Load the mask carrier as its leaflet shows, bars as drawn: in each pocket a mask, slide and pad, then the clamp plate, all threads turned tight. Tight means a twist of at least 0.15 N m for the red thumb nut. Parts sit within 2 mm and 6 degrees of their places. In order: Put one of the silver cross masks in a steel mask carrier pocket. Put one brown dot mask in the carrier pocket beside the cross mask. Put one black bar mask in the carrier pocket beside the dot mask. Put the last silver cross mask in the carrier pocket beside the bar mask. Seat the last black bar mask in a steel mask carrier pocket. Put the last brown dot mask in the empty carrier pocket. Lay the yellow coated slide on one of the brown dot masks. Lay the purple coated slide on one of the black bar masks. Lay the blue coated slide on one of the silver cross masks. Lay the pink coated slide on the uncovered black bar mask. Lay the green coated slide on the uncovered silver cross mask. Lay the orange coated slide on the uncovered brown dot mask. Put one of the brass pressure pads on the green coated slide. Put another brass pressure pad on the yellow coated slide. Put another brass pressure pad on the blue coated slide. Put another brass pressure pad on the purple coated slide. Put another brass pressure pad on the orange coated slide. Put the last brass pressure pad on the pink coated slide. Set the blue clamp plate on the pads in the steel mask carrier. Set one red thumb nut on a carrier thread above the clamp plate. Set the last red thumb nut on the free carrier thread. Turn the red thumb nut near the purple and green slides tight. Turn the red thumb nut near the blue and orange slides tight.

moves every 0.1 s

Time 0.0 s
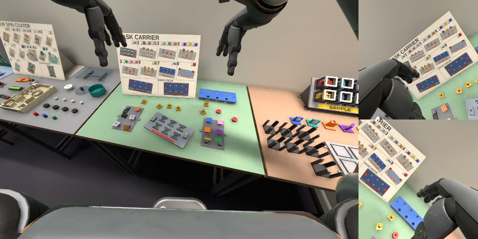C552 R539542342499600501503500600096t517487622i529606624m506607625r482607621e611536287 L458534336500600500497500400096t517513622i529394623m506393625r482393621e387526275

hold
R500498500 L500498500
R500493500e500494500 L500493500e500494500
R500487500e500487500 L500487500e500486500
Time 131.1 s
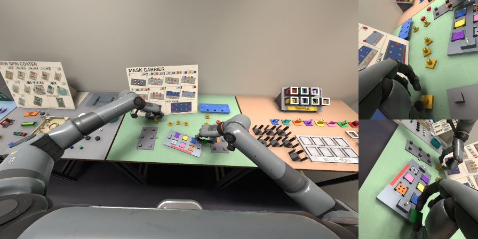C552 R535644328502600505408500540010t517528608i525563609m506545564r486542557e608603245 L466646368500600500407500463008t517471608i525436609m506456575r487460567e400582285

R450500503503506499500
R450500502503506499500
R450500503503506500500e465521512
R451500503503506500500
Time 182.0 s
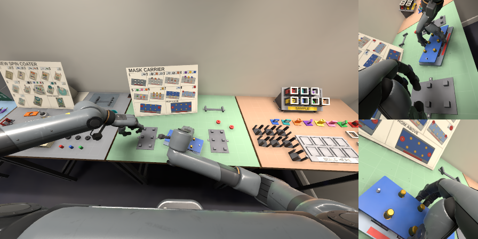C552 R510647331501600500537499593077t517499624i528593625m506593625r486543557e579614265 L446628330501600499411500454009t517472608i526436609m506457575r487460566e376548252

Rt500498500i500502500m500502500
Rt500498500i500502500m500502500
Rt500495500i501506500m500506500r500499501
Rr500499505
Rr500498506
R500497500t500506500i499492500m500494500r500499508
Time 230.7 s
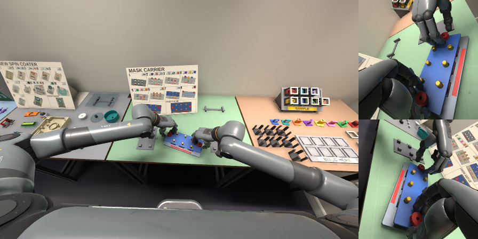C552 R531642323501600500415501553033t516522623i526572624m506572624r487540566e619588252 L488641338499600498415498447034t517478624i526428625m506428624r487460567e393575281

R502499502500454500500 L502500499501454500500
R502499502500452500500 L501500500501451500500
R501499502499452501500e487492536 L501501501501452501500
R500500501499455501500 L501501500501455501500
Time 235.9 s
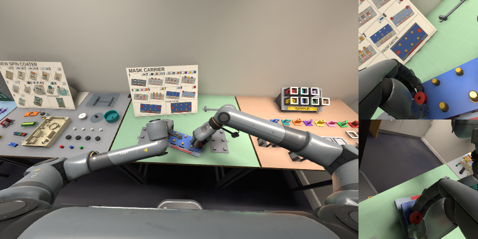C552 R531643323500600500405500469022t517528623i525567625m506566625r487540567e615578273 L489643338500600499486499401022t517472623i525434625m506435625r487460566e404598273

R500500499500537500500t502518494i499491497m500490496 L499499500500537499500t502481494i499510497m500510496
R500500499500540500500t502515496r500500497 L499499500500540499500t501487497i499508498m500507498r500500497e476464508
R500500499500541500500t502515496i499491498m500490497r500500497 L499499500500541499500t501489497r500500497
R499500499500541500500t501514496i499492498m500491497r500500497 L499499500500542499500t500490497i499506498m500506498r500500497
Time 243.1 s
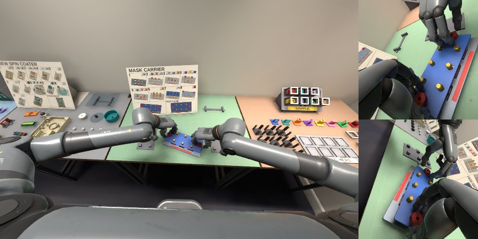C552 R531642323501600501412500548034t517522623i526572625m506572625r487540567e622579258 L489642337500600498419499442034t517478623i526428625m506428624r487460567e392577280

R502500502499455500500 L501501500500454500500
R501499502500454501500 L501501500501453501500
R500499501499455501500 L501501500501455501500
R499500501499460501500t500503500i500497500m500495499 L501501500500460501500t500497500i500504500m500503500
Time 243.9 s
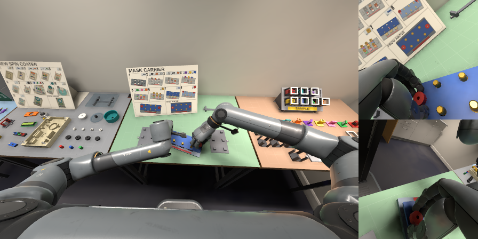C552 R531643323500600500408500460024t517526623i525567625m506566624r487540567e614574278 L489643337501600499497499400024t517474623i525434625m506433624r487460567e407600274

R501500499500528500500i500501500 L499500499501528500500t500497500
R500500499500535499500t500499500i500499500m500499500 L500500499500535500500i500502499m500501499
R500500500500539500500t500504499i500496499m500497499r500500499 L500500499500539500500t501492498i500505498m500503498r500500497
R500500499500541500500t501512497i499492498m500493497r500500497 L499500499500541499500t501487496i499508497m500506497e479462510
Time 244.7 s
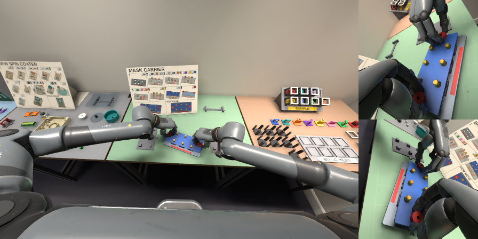C552 R531643323500600500426500568017t516531622i525564624m506565624r487540562e621581256 L489643337500600499407500463018t517469622i525435624m506435623r487460561e393572283

R499499499501541500500t503511497r500500497 L499499502500540500500i499509498r500500497
R499499500500540500500t503510498i499492498m500493498r500500497 L500499502500539500500
R499499500500540500500t502508498i499493498m500494498 L500499501500540500500r500499497
R499499500500541499500t502507498i500494498m500495498r500501498 L500499501499541500500t501489497i499508498m500505498
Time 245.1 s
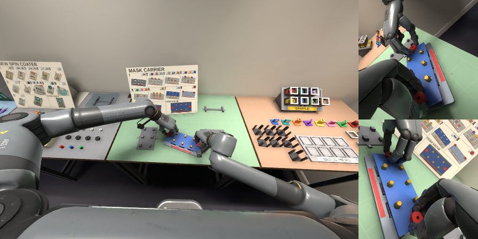C552 R530643323499600500479500598018t517530623i525564625m506564624r487540559e612599246 L489643338500600499403500523018t517470622i525435625m506436624r487459558e399567292

R499499500500539499500t501505499i500495499m500496499r500501498 L500499501499539500500t501490498i499507498m500504499
R500499499500535499500t501503499i500497499m500497499 L500499501500535500500t500494499i500505499m500503499
R500499499500528499500t500501500i500499500m500499500r500499501 L500500500500528500500t500498500i500501500m500501500
R499499499500521499500t499500500i500501500m500501500 L501500500500521500500t500500499i500499500m500499500r500500501
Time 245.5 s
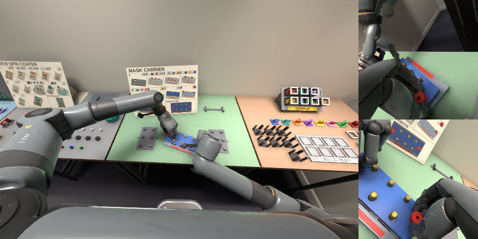C552 R530643323500600500526500597020t517529623i525565625m506565625r487540558e597612245 L489643338501600499424502565019t517471623i525434625m506436624r487459557e409570299

R500499499500512500500t500499500i500501500m500502500 L500500500500512501500t500501500i500499500
Rt500498500i500502500 L500500500t500501500i500498500m500498500
Rt500498500i500502500m500502500 Lt499502500i500498500m500497500
Rt500495500i501506500m500505500r500500502 Lt499505500i501495500m500494500r500501502
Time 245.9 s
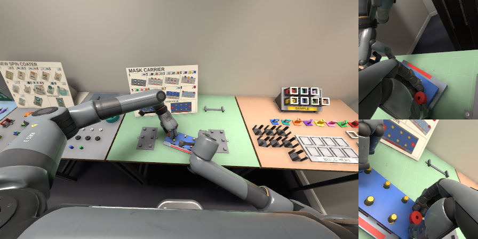C552 R530643323500600500533500595024t517527623i525568625m506567625r487540559e593614245 L489643338500600499428501570024t517473623i525432625m506433624r487459558e412570301

Ri501506500m500505500r500500504 Lt499506500r500501505
Rt500496501i500504500r500500505 Lr500501506
R500500500500498499500r500500505 L500499500500498500500r500500506
R499499500500487499500t500498501i500499500 L500498500500487500500
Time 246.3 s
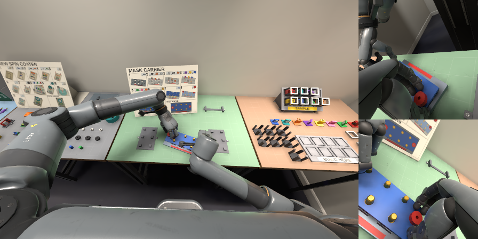C552 R530643322500600500529500596033t516522624i526573625m506572625r487540565e593614245 L489643338500600499426501567033t516478623i526428625m506428624r487460565e412570301

R499498500500474499500t500499500e528481501 L499497500500474500500
R500498500500461500500r500501501 L499497500500461500500r500500501
R501498499500451500500 L499498499500451501500e467487477
R501498499500451501500 L499499498500452500500
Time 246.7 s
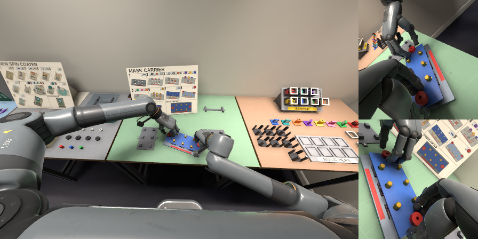C552 R530643323502600500468500595034t516522624i526572625m506572625r487540566e609602247 L488642338499600499401499511034t516478623i526428625m506428624r487460566e400567294

R501499500500456501500 L501498498501457499500e477499477
R501500500500459501500 L501500498500459499500e483515475
R501499500500459501500 L501500498500460499500
R501499501500459500500 L501500499501459500500
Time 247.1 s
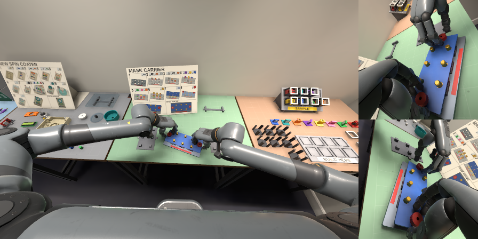C552 R530643322501600501418500557034t516522624i526572625m506572625r487541566e621583255 L489642338500600498413499451034t516478623i526428625m506428624r487460566e393571283

R502500502499459500500 L501500499501458500500
R502500502499457500500 L501500499500456500500
R502499503499455500500 L501500500500455500500
R500500502499455500500 L501501500501456501500
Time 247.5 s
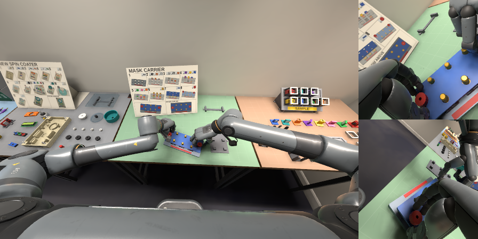C552 R531643324502600501400502495034t516522624i526572625m506572625r487541566e620571269 L489642337501600498461499408034t516478623i526428625m506428624r487460566e396588275

R499500501499458501500t500503500i500496500m500497500 L501502500501458501500t500499501i500503500m500501501
R499501500499467501500t500506500i499494500m500495500 L501503500500466501500t500496501i499506500m500504501
R499501500499478500500i499494500m500495500 L500503500500477501500e520516503
R500501499499494500500t500505500m500495500 L500502500500495501500t500494500i500505500m500506500
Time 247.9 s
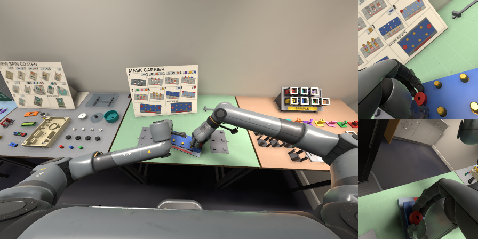C552 R531643323500600501411501454024t517527624i525567625m506567625r487541566e613573279 L489643338501600499503499400026t516475624i525433625m506432625r487460566e406600274

R500500499500510500500t501505499i500496499m500498499 L500500500500511501500t501496499m500502499
R500500500500524499500t501511497i499493498m500495498r500500497 L499500499500524501500t501490497i500506498m500505498r500500498
R500500500500533499500t500501500i500498500m500498500r500500501 L499500499500533500500t502485495i499508497m500507497r500500497
R500501499501538500500i500498499m500499500r500500501 L499500500500538500500t501491498i500506498m500505499e474468503
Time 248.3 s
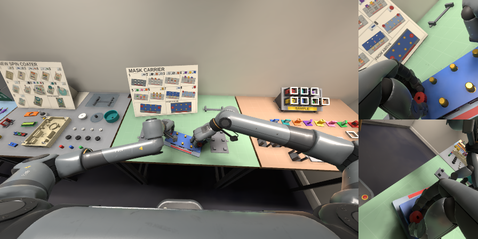C552 R531643323502600500400502492020t517529623i525566625m506565625r487540566e618572273 L489643338500600499465499407018t517469622i525435624m506435624r487460564e400594275

R500501499501541500500t501504499i500495499m500497499r500500499 L499499500500540499500t500490497i499508498m500505498r500500497
R500500499500541501500t501506499r500500497 L499499500500541499500t500489497m500505498r500500497
R499500499500541501500t501505499i500496499m500498499e505522469 L499500501500542499500t500490497
R499500498501541500500t501504499r500500497 L499499501500542499500t501491498i499507498r500500497
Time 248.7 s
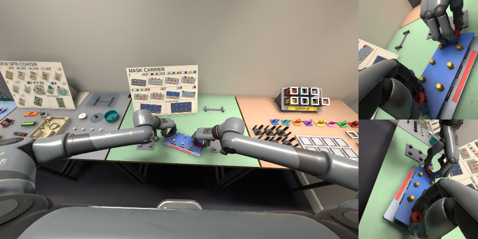C552 R531644323501600500414501552019t516529623i525565625m506565624r487540564e622575261 L489643338500600499416500445018t517470623i525435624m506436624r487460561e393578280

R499500499501541500500t501503499i500498499m500499500r500500497 L499499501500541500500t501491498m500504499
R499500499501541500500t501502500 L498500502500540500500t501492498i500506499r500499497
R499499500501540500500r500501499 L498500503500540500500t500493498i500505499m500503499
R499500500500541500500t501504499i500497499m500497499 L499500502500540500500r500499498
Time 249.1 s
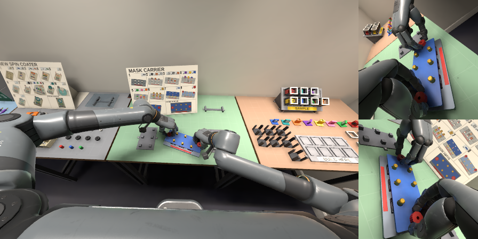C552 R530643323500600501460499591020t516529624i525565624m506566625r487541561e616593250 L488643338500600499400500503018t518470623i525434625m506435624r487459558e396565291

R499500500500541500500t501503499i500497500r500501499 L500500502500541499500t499495499m500502499r500499499
R499500500500539499500t501502499m500498499 L500500502500540499500r500499499
R499500500500536499500i500498500r500499500 L500500501500536500500t499496499i500505498r500499499
R500501500500530499500t500501500i500499500m500499500r500500501e469523503 L500499501500530501500t500498500i500502500m500501500
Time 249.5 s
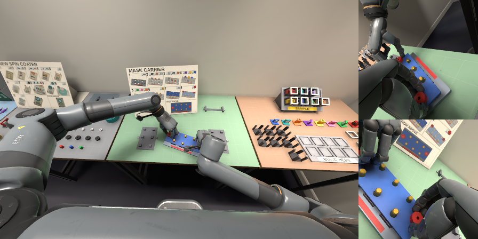C552 R530643323500600501515499599020t517529623i525565625m506566625r487541560e602609246 L489643338501600500417501555019t517470623i525434625m506435624r486458557e406568298

R500500500500524499500t500501500i500501499m500501500 L500500501500525501500t501500500i500499500m500500501r500501501
R500500500500515499500t500499500i500502499 L500500501499515500500t500501500i500499500m500499500r500501501
Rt500499500i500502500m500502500 Lt500502500i500498500m500499500
Rt500498500i500503500m500503500 L500500500500501500500t500503500i500498500m500498499
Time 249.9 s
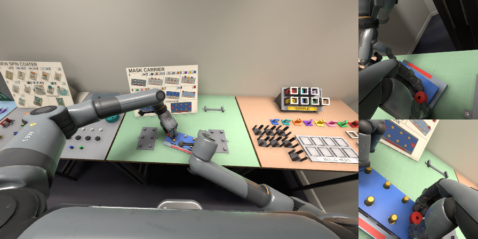C552 R530643323501600501533498594023t516528623i525567624m506567625r487542561e594613247 L488643338501600499428501569022t518471623i525432625m506434624r487458557e412569301

Rt500495500i500505500m500505500 Lt500505500i500496500m500495500
Rt500494500r500499502 Lt499505500i500495500m500494500r500501504
Rr500499504 Lt499504500i500497499m500496500r500501505
Rr500499504 Lt499503500r500501506
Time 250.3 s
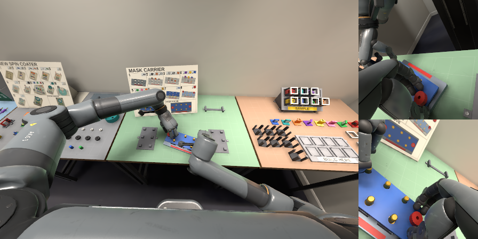C552 R530643323501600501532498595033t516522623i526572624m506572625r487541564e594613247 L488643338501600499428501570032t517477623i526428625m506428624r487459561e412569301

R500499499499492501500t501499500r500500503 L501499499500492500500r500500505
R500499499499480501500r500500502 L500498499500480501500r500500504
R501498499499466501500e537473499 L499498499501466501500r500500503
R501497499500453501500 L500498499501454500500
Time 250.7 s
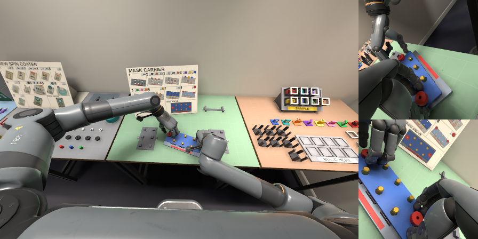C552 R530643322500600499494501600034t517522623i526572624m506572625r487540566e603607247 L488642338499600500407499537034t517478623i526428624m506428624r487460566e405568297

R501497499501451501500 L500498498500451500500e469487477
R501499499500456501500 L500498498500456499500
R501499500500459501500 L501499498500460499500e481508477
R501499501500460501500 L501500498500461499500
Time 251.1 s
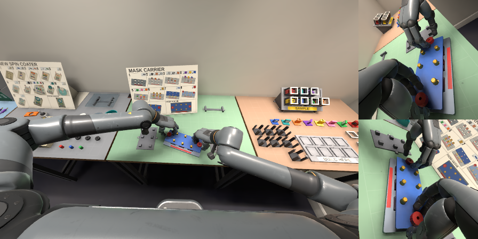C552 R530643322500600500433500574034t517522623i526572624m506572625r487540566e619588251 L488642338499600498404499472034t517478623i526428624m506428624r487460567e394566288

R501500501500460501500 L501500499501460499500
R501500501500459501500 L501500499501459500500
R502500502500457500500 L501500499501457500500
R502499503500455500500 L501500500501455500500
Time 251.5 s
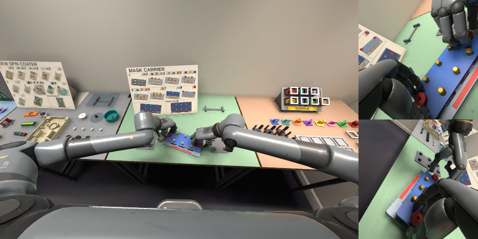C552 R531643323501600500404501528034t517522623i526572624m506572625r487540566e622572264 L489642337500600499433499426034t517478623i526428624m506428624r487460567e393580278

R501499503500455501500 L501500501501455500500
R499500501499456501500 L501501501501456501500
R499500500499462500500t500505500i500496500m500495500 L501503500500462501500t500496500i500503500m500504500
R499501500500472500500 L501503499500472501500
